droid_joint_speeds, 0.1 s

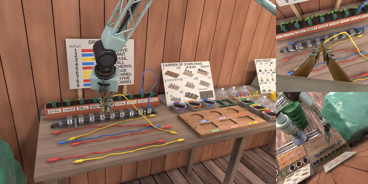R joints 46 53 94 -51 28 111, 574 -743 128, -10 -41 -91, -93 37 -6, 11. Torso joints 266. Base. Camera 774 166 602, -35 -85 -38, -93 36 6

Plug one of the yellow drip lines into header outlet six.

[0.07, -0.09, 0.40, -1.51, -0.20, 0.95, 1.00, 0.000, 0.000, 0.000, 0.00]
